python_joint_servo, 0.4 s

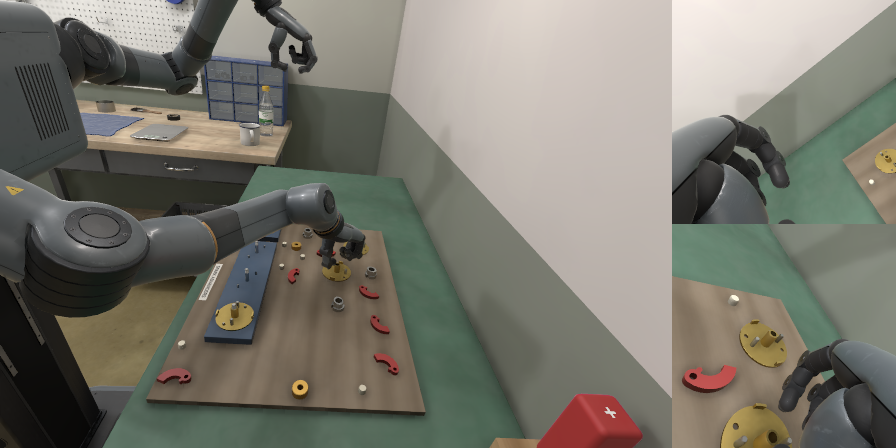R joints 59 18 -73 72 41 -45 35, 638 107 44, 2 1 -100, 77 63 2, 14, tips 17 25 107, 26 67 109, 6 44 74, -13 40 66. L joints 23 72 15 125 73 -101 35, 499 357 418, 0 0 -100, -100 0 0, 14, tips 17 -25 107, 26 -67 109, 6 -44 75, -13 -41 67. Torso joints 744. Base. Camera 558 -513 512, 8 86 -51, 99 -4 10
right.servo_j([1.031, 0.319, -1.268, 1.251, 0.720, -0.786, 0.617])
right.gripper.move(0.014)
right.move_thumb(0.017, 0.025, 0.107)
right.move_index(0.026, 0.067, 0.109)
right.move_middle(0.006, 0.044, 0.074)
right.move_ring(-0.013, 0.040, 0.066)
left.servo_j([0.404, 1.258, 0.264, 2.187, 1.273, -1.765, 0.612])
left.gripper.move(0.014)
left.move_thumb(0.017, -0.025, 0.107)
left.move_index(0.026, -0.067, 0.109)
left.move_middle(0.006, -0.044, 0.075)
left.move_ring(-0.013, -0.041, 0.067)
torso.move(0.744)
base.move(0.000, 0.000, 0.000)

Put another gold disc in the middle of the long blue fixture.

right.servo_j([1.012, 0.293, -1.281, 1.198, 0.707, -0.747, 0.608])
right.gripper.move(0.005)
right.move_thumb(0.017, 0.030, 0.107)
right.move_index(0.025, 0.059, 0.109)
left.move_index(0.026, -0.068, 0.109)
